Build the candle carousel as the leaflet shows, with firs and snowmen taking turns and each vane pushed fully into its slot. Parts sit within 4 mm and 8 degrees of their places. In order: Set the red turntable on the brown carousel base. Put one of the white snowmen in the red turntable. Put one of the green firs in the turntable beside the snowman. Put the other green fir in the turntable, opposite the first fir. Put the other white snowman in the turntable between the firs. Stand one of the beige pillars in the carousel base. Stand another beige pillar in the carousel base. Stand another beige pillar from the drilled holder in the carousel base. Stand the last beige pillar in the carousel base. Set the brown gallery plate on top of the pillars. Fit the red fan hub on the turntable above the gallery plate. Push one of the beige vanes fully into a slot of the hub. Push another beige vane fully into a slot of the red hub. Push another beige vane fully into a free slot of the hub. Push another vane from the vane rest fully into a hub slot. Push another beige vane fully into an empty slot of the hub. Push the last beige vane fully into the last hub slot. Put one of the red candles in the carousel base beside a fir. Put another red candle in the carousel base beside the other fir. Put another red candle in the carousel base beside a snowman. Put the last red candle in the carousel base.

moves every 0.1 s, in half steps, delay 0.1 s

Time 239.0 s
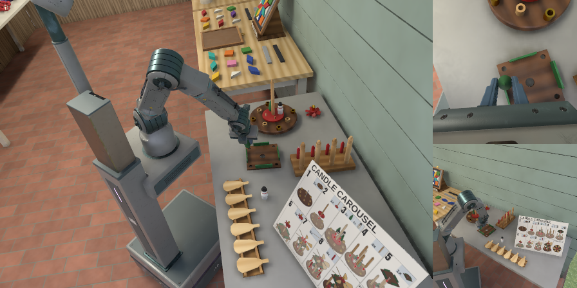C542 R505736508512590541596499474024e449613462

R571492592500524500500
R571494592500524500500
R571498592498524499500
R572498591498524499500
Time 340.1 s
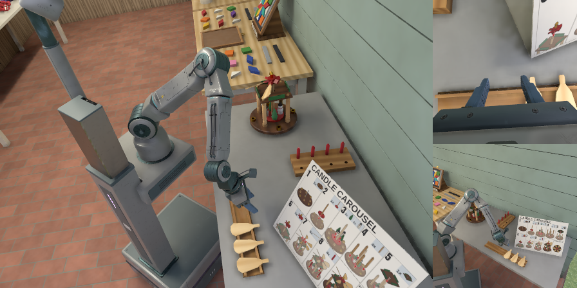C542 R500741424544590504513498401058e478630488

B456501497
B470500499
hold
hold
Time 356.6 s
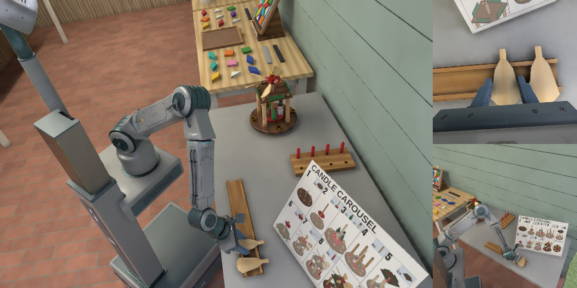C542 R491752392549587505512499401046e463636449

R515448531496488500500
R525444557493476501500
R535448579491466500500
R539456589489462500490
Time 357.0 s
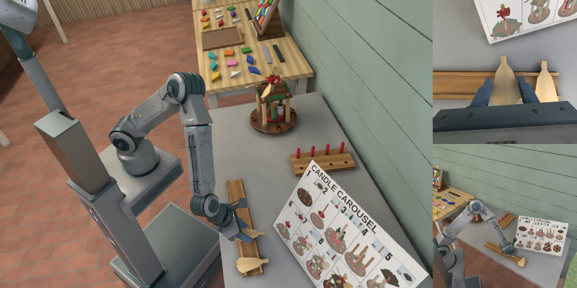C542 R495742400548587507523495403047e460628455

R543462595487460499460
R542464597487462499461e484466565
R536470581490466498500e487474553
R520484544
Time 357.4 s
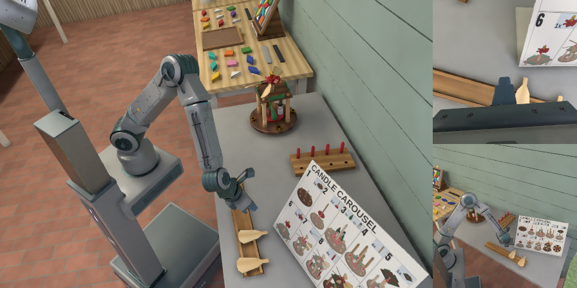C542 R504734419546588513548487414000e456620469

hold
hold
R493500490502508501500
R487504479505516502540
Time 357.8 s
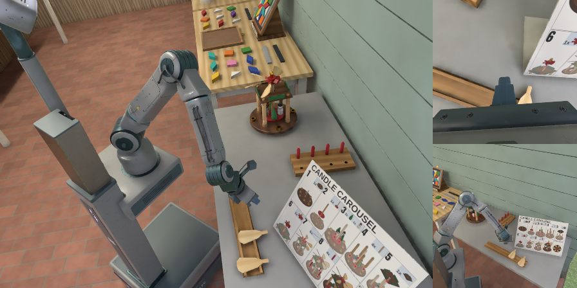C542 R505733422546588514552486416000e455618472

R476514455510526502540
R469524436513534501540
R465530426513538501500
R466530428511536500500
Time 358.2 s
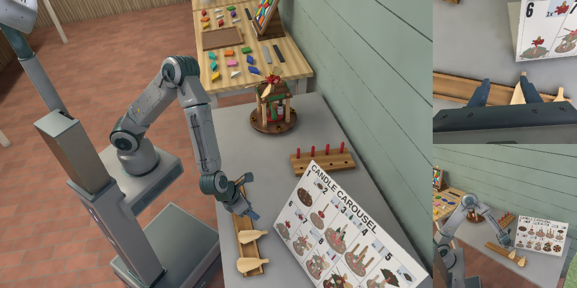C542 R500736413547588510535493407055e457620467

R471526441509530500500
R480518456507522499500
R489510475
hold
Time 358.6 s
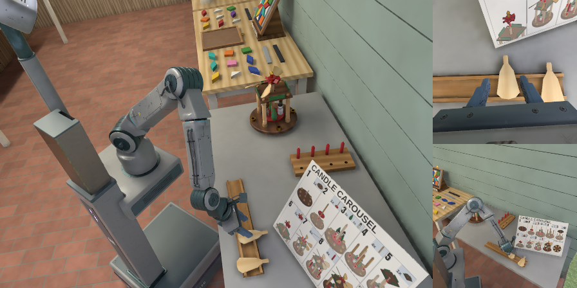C542 R495741401549587507516498401055e459625458

hold
hold
R504524502
R506546501
R508558501
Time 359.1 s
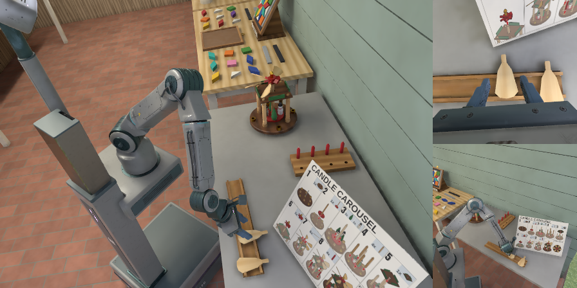C542 R495742401549587507516498401055e460627457

R506550501
R504530502
hold
R500500500
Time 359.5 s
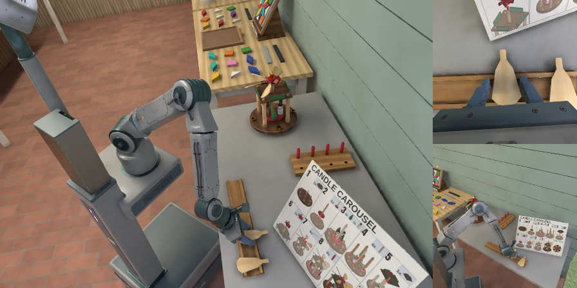C542 R496753401549587507516499401055e464633454

hold
R500500500500500500460
R500500500500500500460
R500500500500500500490
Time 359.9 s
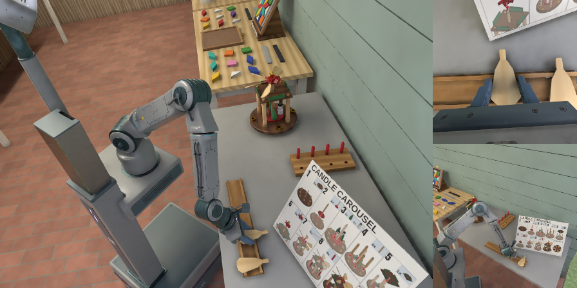C542 R496753401549587507516498401046e464634454

R500500500500500500490
R500500500500500500490
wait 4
R499480502e497490512
R503462508500498500500
R513446530497488501500
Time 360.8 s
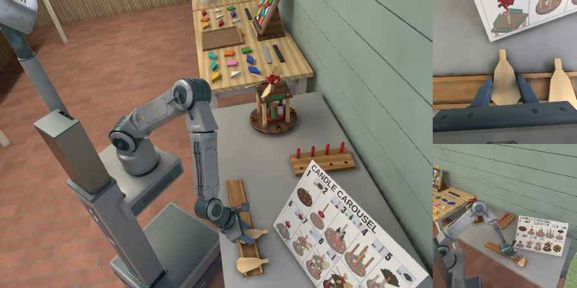C542 R496750401549587507516498401046e464633454

R524444554493476501500
R533448574489468500500
R536456583489464500500
R538460589489462500500
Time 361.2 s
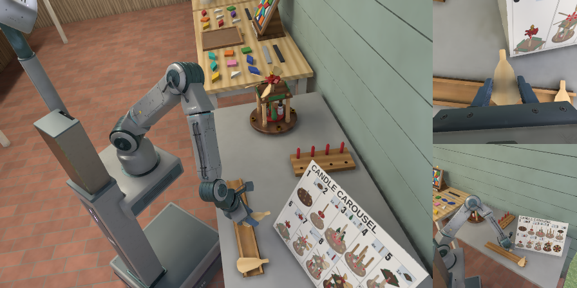C542 R501739413547587510533493406046e460624464

R539464589488462497500
R539466589489462495500
R540468588489462495500e482478551
R539468589489462495500
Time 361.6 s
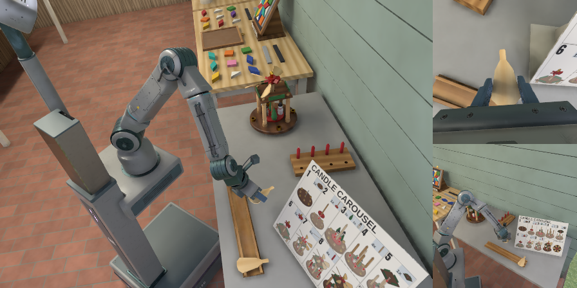C542 R510732431546588516557485419046e455617475

R539468589490462493500
R538468587492462492500
R540468588492462492500
R539470589492460492500
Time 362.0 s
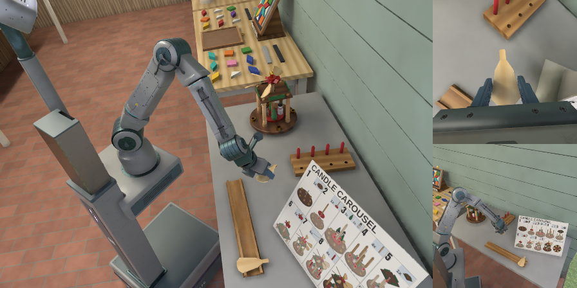C542 R518726449544587522575477439046e451613484

R539468589493460490500
R538468589493462490500e486494531
R538470589494464489500e491496531
R537470590494462489500
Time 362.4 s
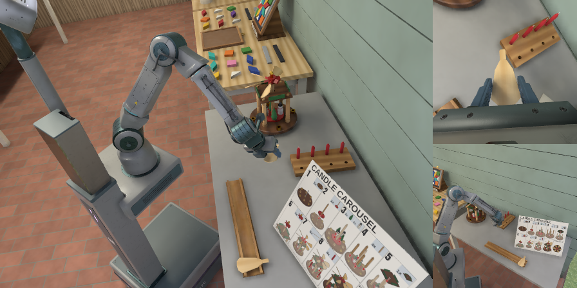C542 R526719468542586529588469463046e448611490

R538468587497462488500
R538470587497462488500
R538470589497462488500
R536470588499462488500
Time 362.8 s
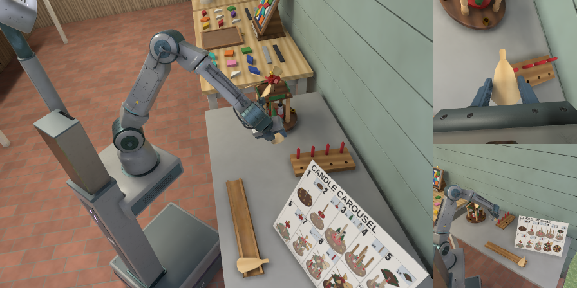C542 R534713486540583538591461489046e447611494

R536470588501462487500
R535470585501462487500
R534470587501462487500e515518520
R534470587503462488500
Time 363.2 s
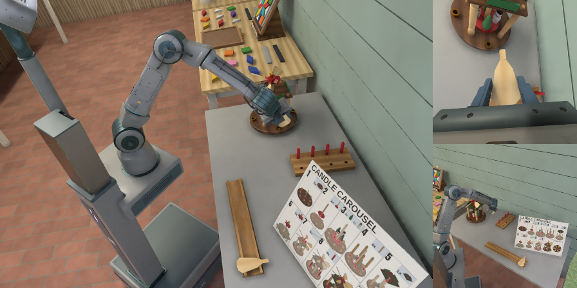C542 R542707504535580548587453514046e448613497

R534472587503462488500
R533472584505462489500
R530470585506462487500
R529472583507462488500
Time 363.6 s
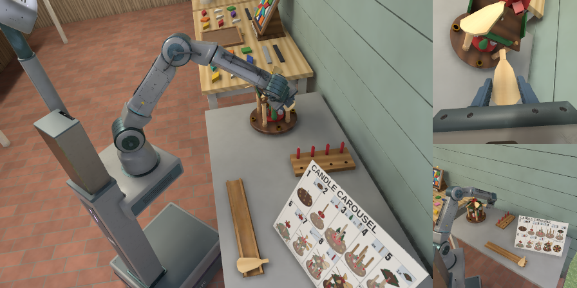C542 R548701522527577558577446536046e453618500

R526474579507464490500
R520480563506470492500
R515484546505480493500
R507490523503490497500
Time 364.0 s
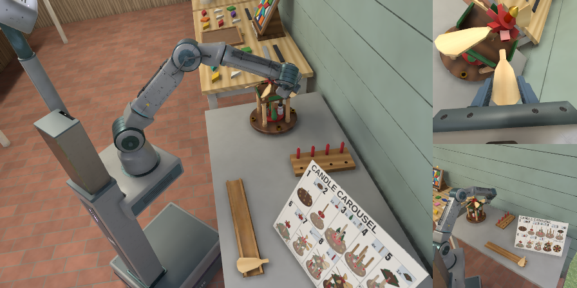C542 R553696537517573566562440550046e459624502

hold
hold
hold
R496500505497498501500
R493500512497496503500
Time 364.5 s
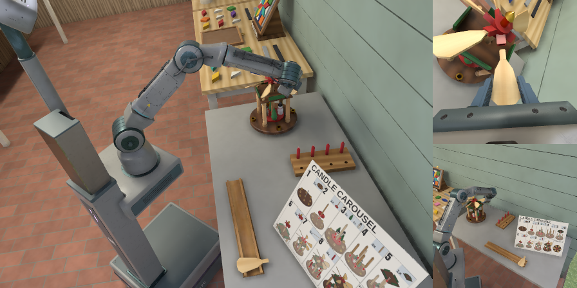C542 R554696539516572568561439551046e461626502

R490502518497496503500
R489502515
R492500509
R497498503
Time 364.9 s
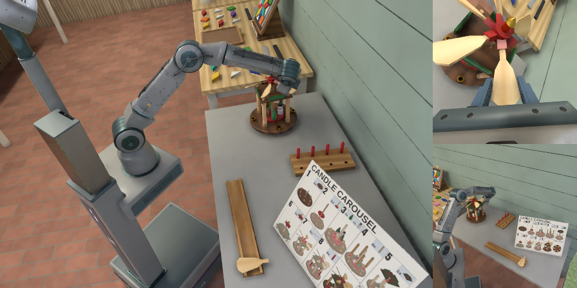C542 R552696542513574566560441554046e460626503

hold
hold
R500500500
R496500505
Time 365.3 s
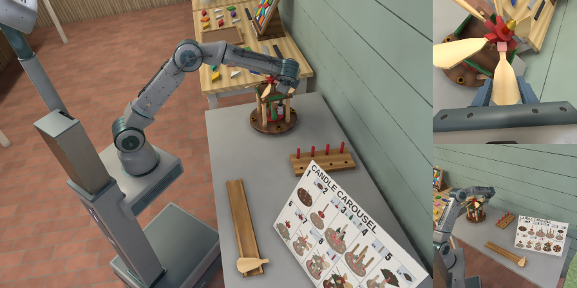C542 R552696542513574566560441554046e460626503

R491502511e493496512
R489500515
R487500514500502500500
R488500503500510500500
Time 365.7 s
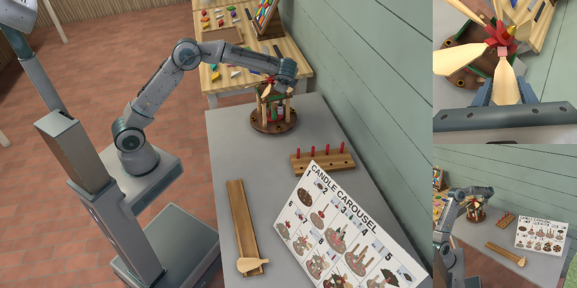C542 R550696544513574566560441553046e459625505

R486500496500518500500
R482500490500528500500
R479500489500536500500
R475500487500540500500
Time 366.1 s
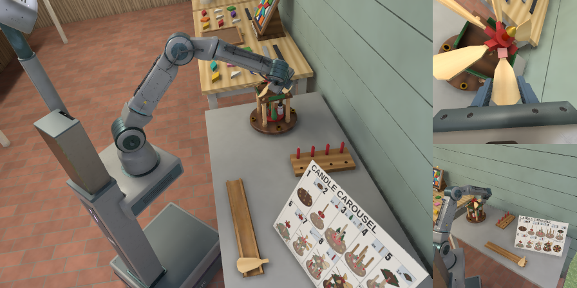C542 R547696543523573564568441543046e453620506

R473498488499542502500
R474500491499542502500
R473500492500542500500
R471500496500540500500
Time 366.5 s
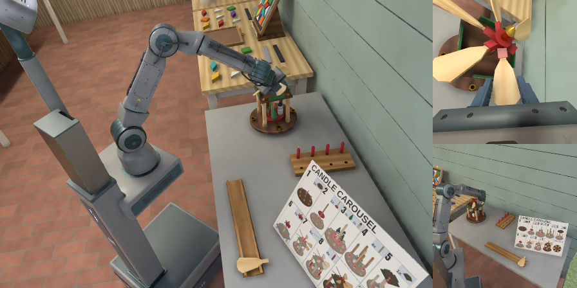C542 R542696541541573554578441521046e442611507

R471500496499540502500
R472500499497542501500e449478517
R473500501498542499500e452482520
R472500505500540500500e453486523
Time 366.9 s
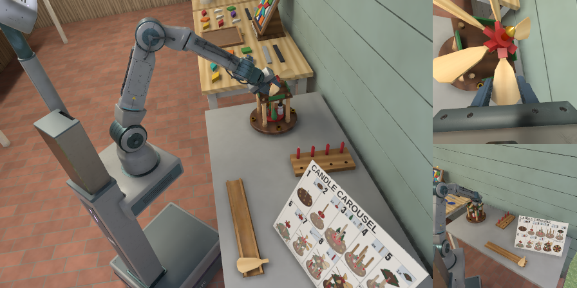C542 R536696540555573540581441497046e431605508

R473500506500540500500
R480500506500532500500
R484500506500524500500
R493500501
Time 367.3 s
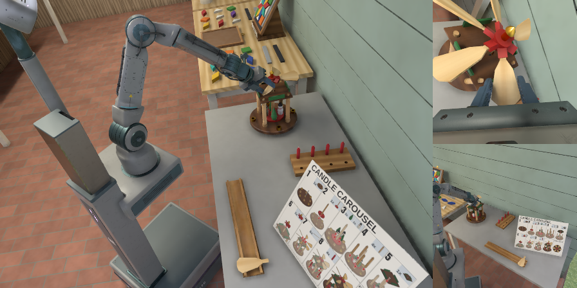C542 R531695541564573525577440477046e422603514

hold
hold
R500500500500500500500
hold
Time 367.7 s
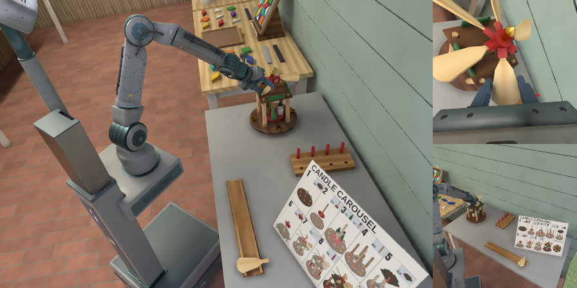C542 R531695542564573523576441474046e420603516

hold
hold
R497502501500500500512
hold
R497502501
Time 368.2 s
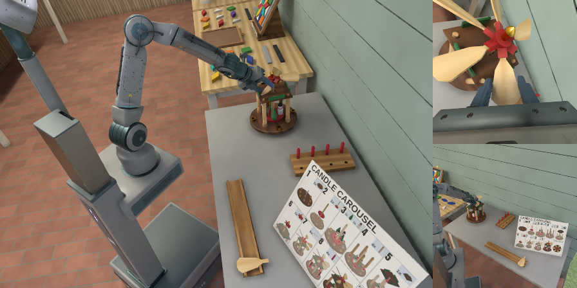C542 R530696542564573523576441474058e420603516

hold
hold
hold
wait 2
R489488495
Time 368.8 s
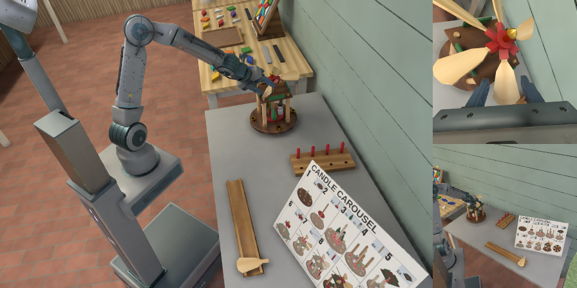C542 R530696542565573523576441474058e420603516

R477476488
R468474473501504503500
R469484451502508505500
R469502425503514508500
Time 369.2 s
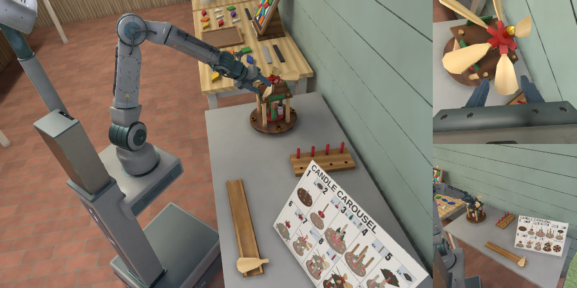C542 R525692538564573522576441473058e416601514

R471516402504520511500
R474526390504522511500
R477530389504522511500e502490466
R477532389506520511500e507494468
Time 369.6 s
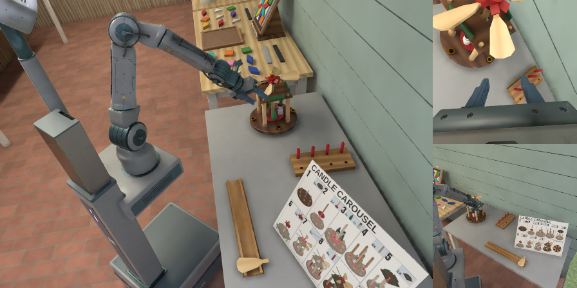C542 R520695518562577516575447461058e412597506

R478534392506520511500e511496470
R480534391507522510500e515498472
R478534390507522510500e519500476
R478534390507522510500e524502480
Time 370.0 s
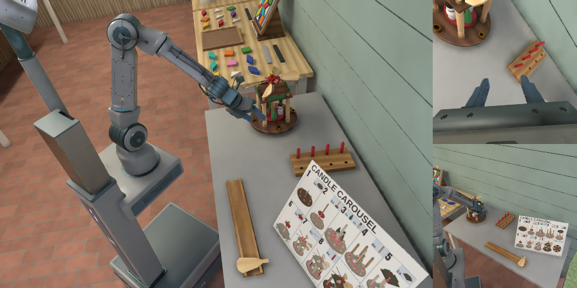C542 R515702495558581511572455447058e414596499

R480534391507522510497e531506485
R479536393509520508500e537510486
R479534393509520508500
R480534391509522508500
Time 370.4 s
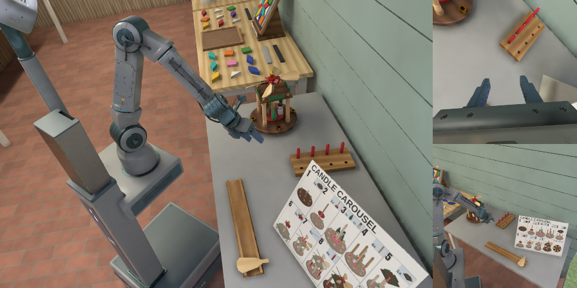C542 R510709473554584507566463435055e420597495

R479534393508522506500
R479534393508520506500
R479534393510520507500
R482534392510520507500
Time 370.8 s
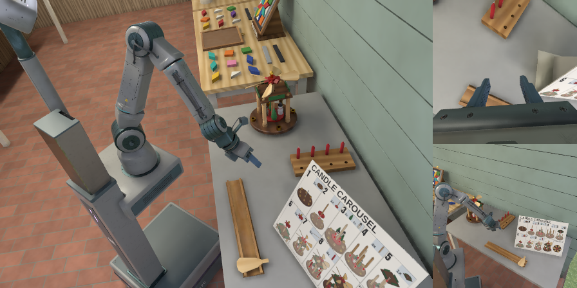C542 R506716451551586505557471423055e431601491

R481534393511520505500
R479534393509520504500
R479534393510522502500e563544451
R481534393510522502500
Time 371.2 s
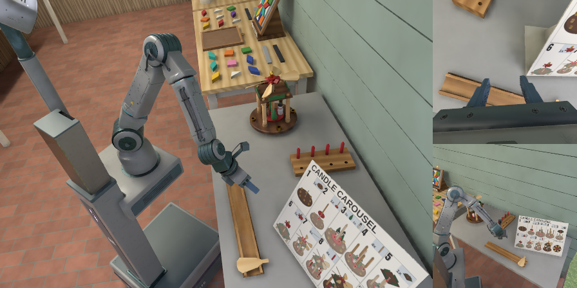C542 R502723428548587505546479414055e444608483

R481534393512520503500
R481534393512520503500
R479534393510520502500
R481534393511520500500
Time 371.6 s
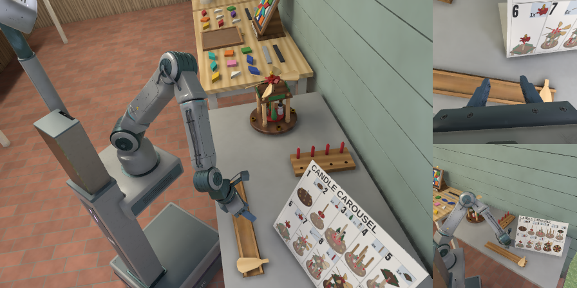C542 R498730406547588505533487407055e455618470

R481534393511522500500
R482536396512522499500
R484534403512520499500
R484526421509516500500e509550439
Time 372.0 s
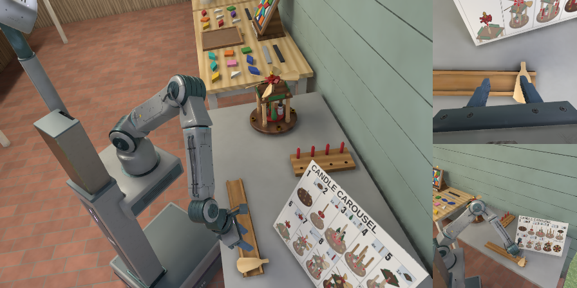C542 R494738385548587505519495402055e461630453

R491518446504512500500
R496508474
R498502490501502498500
hold
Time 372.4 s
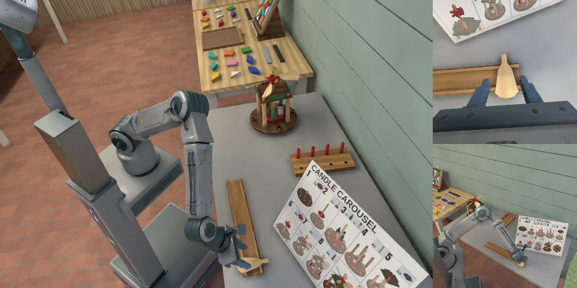C542 R492741375549587505512499401055e462637443

hold
hold
hold
R504524502
R508546501
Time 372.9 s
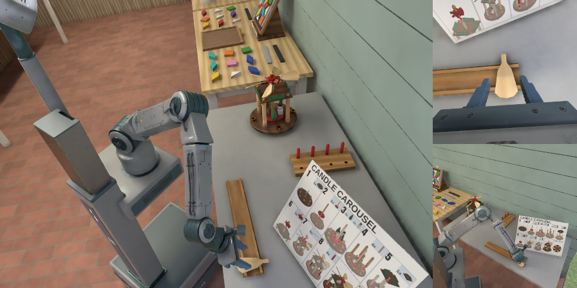C542 R492741375549587505512499401055e462637443

R508558501
R506550501
R502530501
R500512500
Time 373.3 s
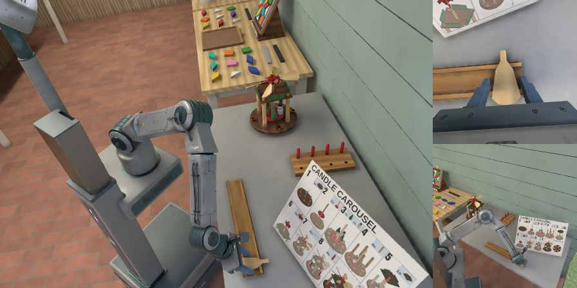C542 R494752376549587505513499401055e464643440

R500500500
hold
R500498500500500500460
R500500500500500500460
R500500500500500500460
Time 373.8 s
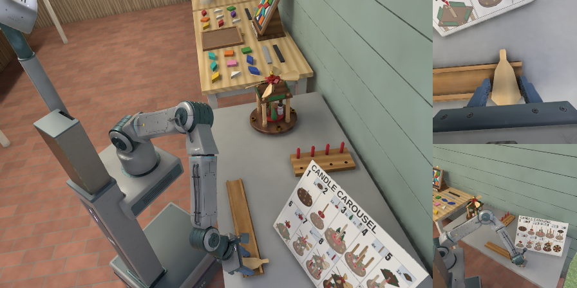C542 R494753375549587505512499401046e464644439

R500500500500500500490
R500496500500500500490
R499482502500500500490
R503464508497498501500
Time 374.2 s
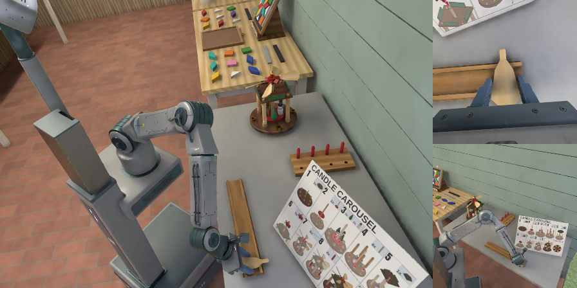C542 R494752375549587505512499401046e464644439

R511452529496490500500
R520446555496480500500e499458552
R531450579493470501500
R535456594491464500500
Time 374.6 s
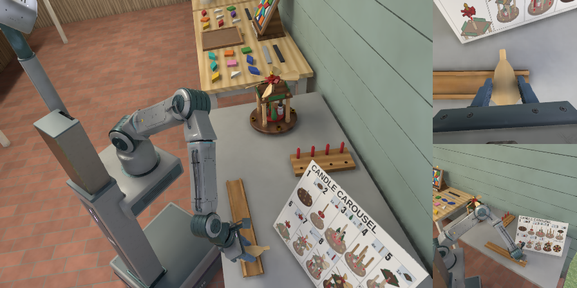C542 R496742383548587507521496402046e463637446

R538462602489462500500
R538464602489462500500
R538466602490462498500e490464568
R539468600490462498500
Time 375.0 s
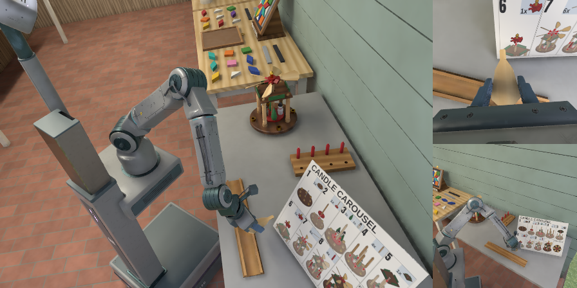C542 R505734403546588513547489412046e461627460

R539468600493462497500
R539468600493462497500
R539470600492462494500
R539470600492462494500e482476551
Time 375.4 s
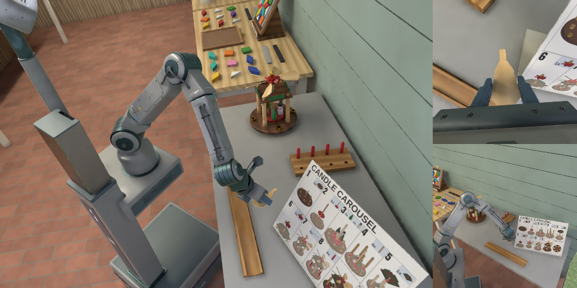C542 R513728424543588519568482429046e458621473

R539470600492462492500e483480549
R539470600492462492500
R539472600492462492500
R539470600495462491500
